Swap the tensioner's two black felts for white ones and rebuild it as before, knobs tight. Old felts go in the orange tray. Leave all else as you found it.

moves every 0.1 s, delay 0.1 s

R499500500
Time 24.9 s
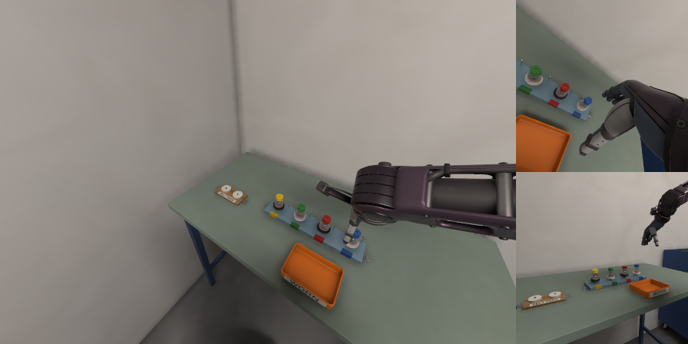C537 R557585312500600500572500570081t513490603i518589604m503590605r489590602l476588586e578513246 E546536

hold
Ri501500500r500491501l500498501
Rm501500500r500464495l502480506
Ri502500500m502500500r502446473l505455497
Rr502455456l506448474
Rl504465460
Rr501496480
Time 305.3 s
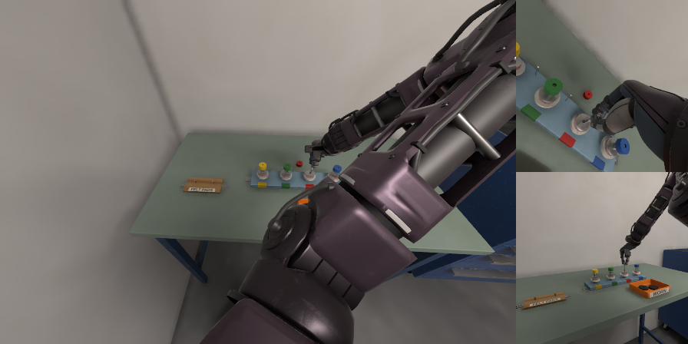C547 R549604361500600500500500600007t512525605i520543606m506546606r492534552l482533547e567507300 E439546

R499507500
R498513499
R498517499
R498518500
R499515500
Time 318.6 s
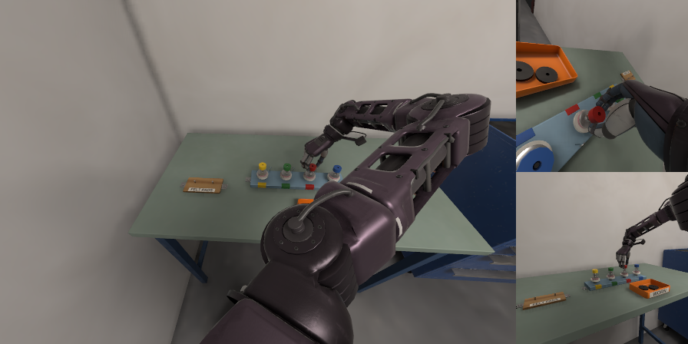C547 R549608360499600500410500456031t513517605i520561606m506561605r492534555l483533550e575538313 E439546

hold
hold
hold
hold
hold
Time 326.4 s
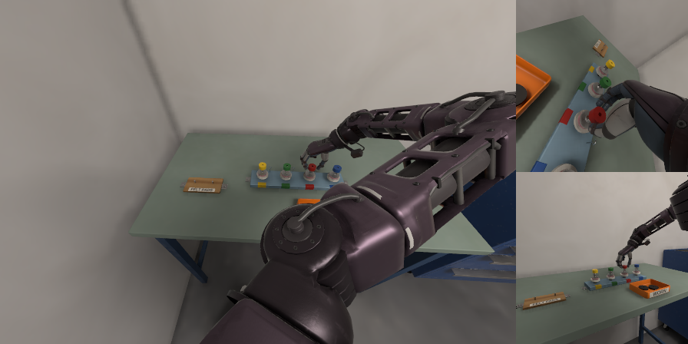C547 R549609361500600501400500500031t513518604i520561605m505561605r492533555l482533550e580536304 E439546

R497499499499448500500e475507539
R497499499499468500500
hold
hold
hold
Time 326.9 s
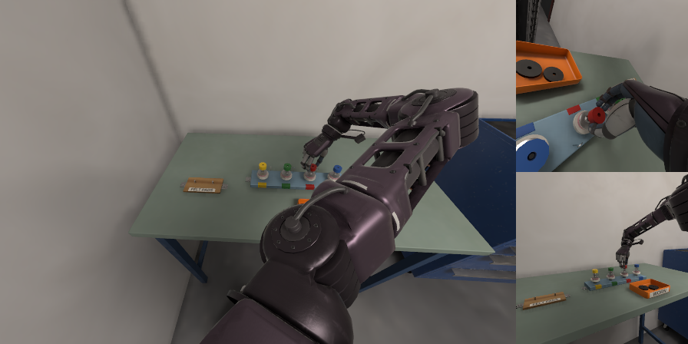C547 R549608360500600500412499453031t513518604i520561605m505561605r492533555l482533550e574537314 E439546

Rt500505500i500496500m500495500
hold
Ri500496500m500495500
Rt500499500i500496500m500495500
Ri500496500m500495500
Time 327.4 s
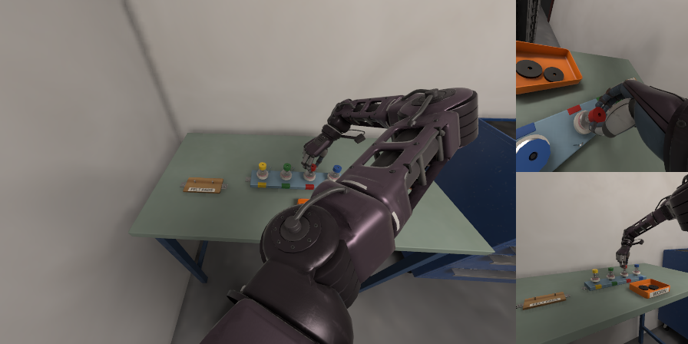C547 R549608360500600499411499454024t513520605i520557605m505556605r492533555l482533550e574537314 E439546

Ri500496500m500499500
Ri500495500m500501500
Rt500508499i500498500m500497499
Rt501514497i499496499m500494498r500500498l500500498
Rt500510498i499497498m500495498
R499500499501501500500t500510498i499496498m500495498r500500497l501500498
R498500499501510500500t500511497i499494498m499494498l501501498e501493496
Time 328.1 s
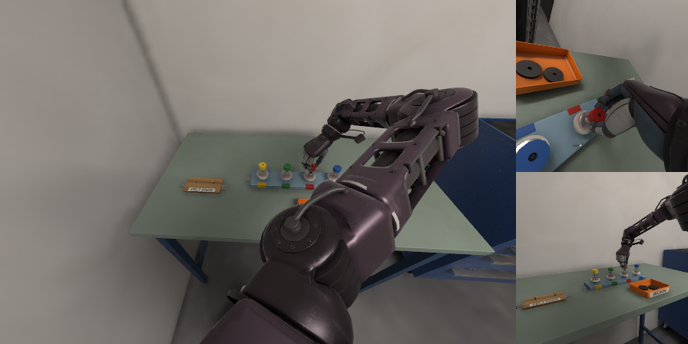C547 R549608360500600500411500454021t513521605i520554605m506554605r492533553l482533548e574537314 E439546

R498499499500523500500t501512497m499493498r500500498
R499499500500538500500r500500498l500500498
R499500500500550500500r500500498l500500498
R499500500500557500500r500500498
R499499499500559500500t501513496r500500498l500500498
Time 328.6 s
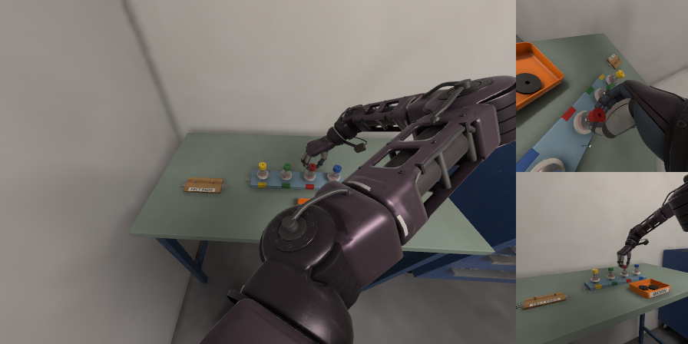C547 R549608360500600500401500514020t513521604i520554605m505554605r492533550l482534545e578529304 E439546

R499499500500559500500t501515496i499493498m500492497r500501498l500501498
R499499500500559500500t502517495
R499500499500558500500t502517495i499492497m500491496r500501499
R499500499500558500500r500501499
R499499499500558500500
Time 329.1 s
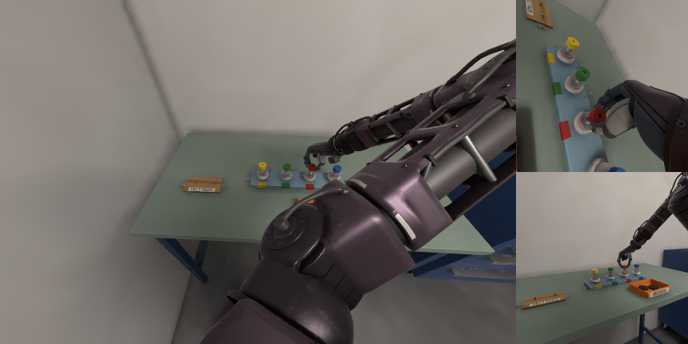C547 R549608360500600500456500590020t512522604i520553605m505554605r492534548l482535543e573514299 E439546

R499499499500558500500
R499499499500558500500e467484528
R499500499500558500500
R499500499500558499500t503516496i498492498m500490496r499501499
R499500499500558499500
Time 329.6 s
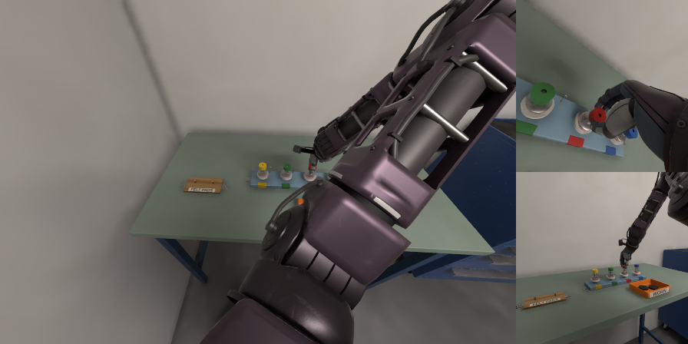C547 R549609360499600500548500588020t512522604i520554605m505554605r492535547l482535543e559507310 E439546

R499500499500558500500
R499500499500558500500
R499500499499558500500e482514524
R499500499499557500500
R498500498500558501500e475510522
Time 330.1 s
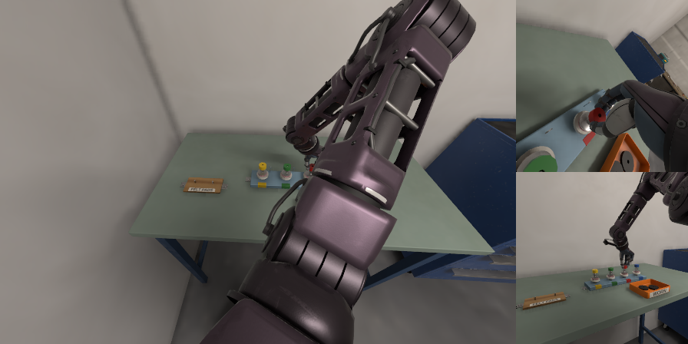C547 R550608360500600500599500512020t512521604i520553605m506554605r491536547l482535543e550512322 E439546

R498500498500558501500e466506522
R498500499500558500500e460505522
R498500499500558500500e463509520
R498500500500558501500e477515517
R498500500500556501500
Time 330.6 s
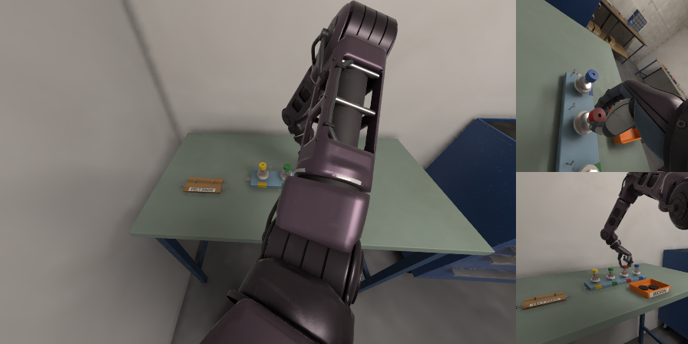C547 R550609360501600500566499425020t513521604i520553605m506554605r491536547l482535543e534516332 E439546

R498500500500538501500
R499500500500518501500
hold
hold
R498500500500496500500t502513497i499493498m499492497
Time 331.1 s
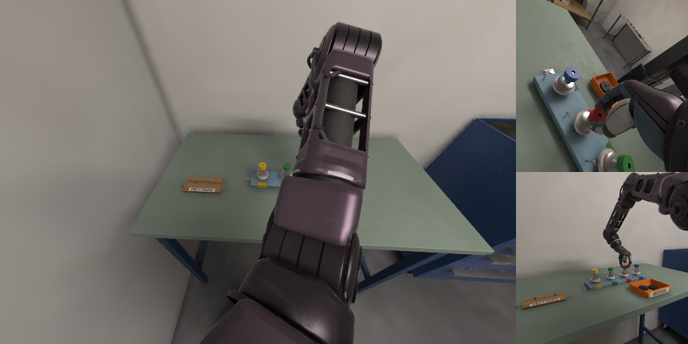C547 R550609360500600500536500407020t513522604i520554605m506555605r491536547l482535543e536520333 E439546

R498500500500492500500t501505499i500497499m500497499
R498500499501483500500t500499500i500501500m500501500
R499500499501473500500t499497500i500503500m501503500
R499500499500457500500t499495500i500504500m500505500
R499500499500445500500t499495500i499506500m500506500r500498502l500499502e484479491
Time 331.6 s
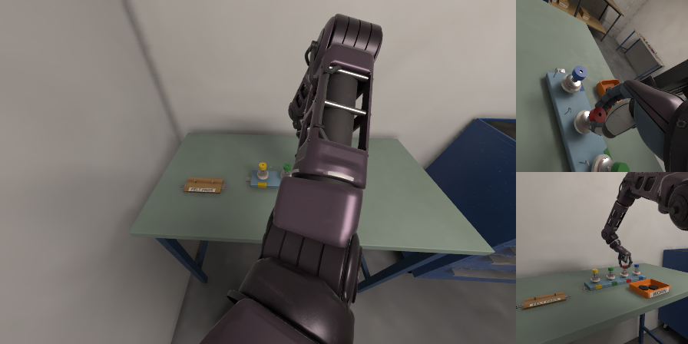C547 R550609360500600500565500424026t513519604i520557605m506558606r491536547l482535543e533516332 E439546

R499499499500438500500t500498500i500504500m500504500r500498505l500498504
R499498499500437499500r501498505l500499503
R499498499500438499500
R499499500500440499500m500499500l501500501
R499499498500444500500r500500502e500486489
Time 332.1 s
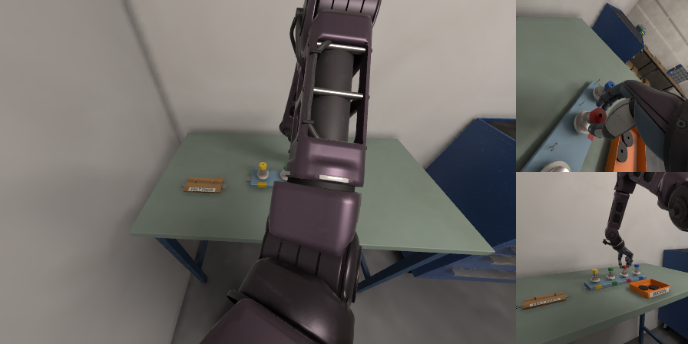C547 R550608361501600500599499516032t513517604i520561605m506562606r492533552l482533546e524504326 E439546

R499499497499448501500l500500501e538491484
R499500498500447501500l500500501e573498475
R500501500501442500500r500500502l500500501e583506468
R500500501501439500500l500500501
R498499501501437500500l500500501
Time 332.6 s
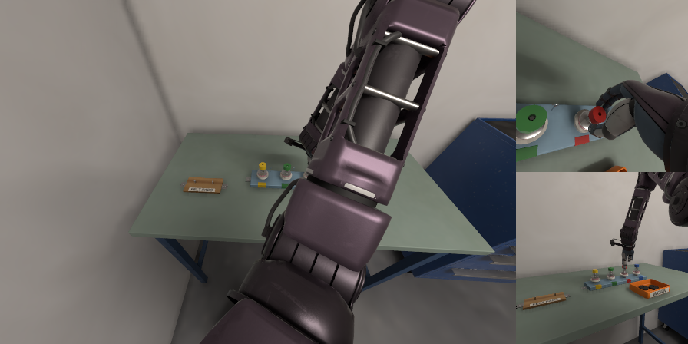C547 R549609360499600500548501588031t513517604i520561605m506561606r492533555l482533548e550504314 E439546

R498498500501437500500l500500501
R498499500501437500500l500500502
R500500499501438499500
R500500499501438499500
R499500499500438499500
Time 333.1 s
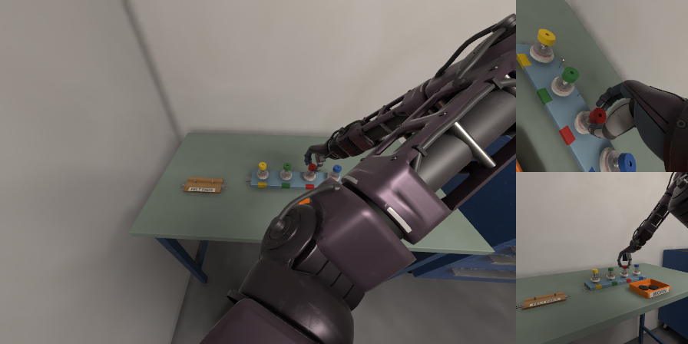C547 R549609360500600500449500586031t513517604i520561605m506561606r492533555l482533550e575516298 E439546

R498500499500437500500
R498500499500437500500e514548512
R498499499500437500500
R498499499500437499500
R497499499499437499500
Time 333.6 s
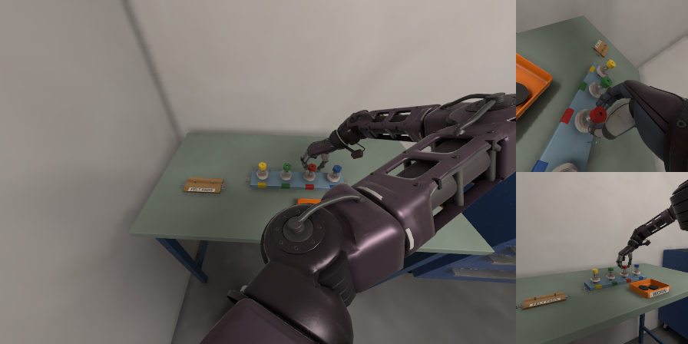C547 R549609360500600501400500499031t513517604i520561605m506561606r492533555l482533550e580536304 E439546

R496499499499448500500e475507540
R497498499499469500500
hold
R498499498
hold
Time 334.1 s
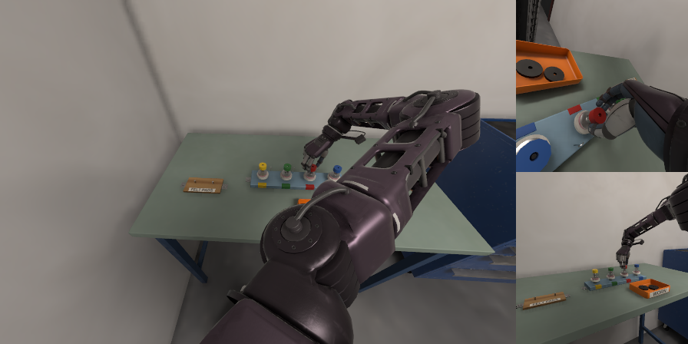C547 R549609360500600500411500454031t513517604i520561605m506561606r492533555l482533550e574538313 E439546

Rt500505500i500495500m500495500
Rm500494500
Rt500505500i500495500m500494500
Rt500499500i500494500m500494500
Rt500499500i500495500m500499500
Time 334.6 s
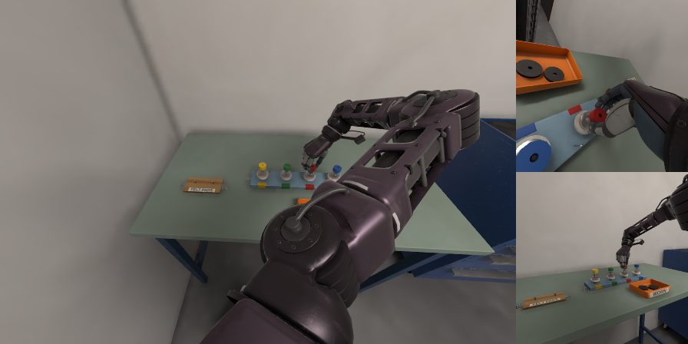C547 R549609360500600500411500454023t513520605i520555605m506555606r492533555l482533550e574538313 E439546

Ri500494500
Rt500504499i499498499m499497498
Rt501511498i499496499m499493498r500501499l501500499
R499500500500501500500t501515496i498495498m499492497r500500497l501500498
R499499500500510500500t501514497i499494498e500494498
R499499500500522500500i499493498m500492497l500500498
R499499500500538500500t500514497r500500498l500500498
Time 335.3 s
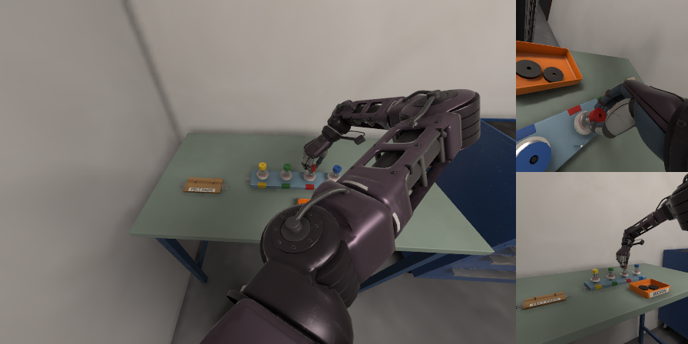C547 R549609360500600500408500461020t513521604i520553605m505554605r492533553l482533548e575535312 E439546

R499500500500550500500r500500498
R500500500500557500500t500513497r500500498l501500498
R500499500500558500500t501515496i498493498m500491497r500500498
R500499500500558500500t501516495i498492497m500490496r500500498l500500498
R500500500500559500500t502518495i498491497m499489496r500501498l500500498
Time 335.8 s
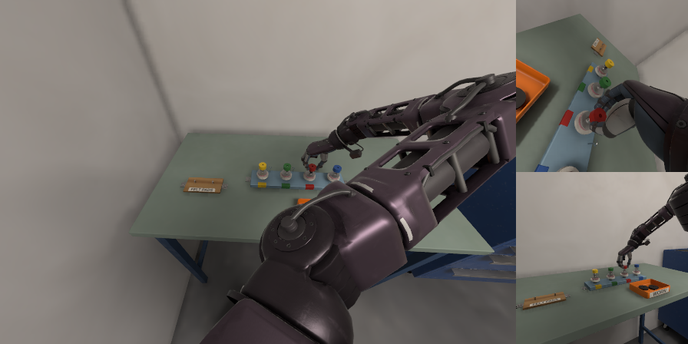C547 R549609360500600500409500542020t512521604i520553606m506554606r492533550l483533546e578524300 E439546

R500500499500558500500
R500499499500558500500l500501499
R500499499500558500500r499501499l500501499
R500500499500559500500
R500500499500558499500
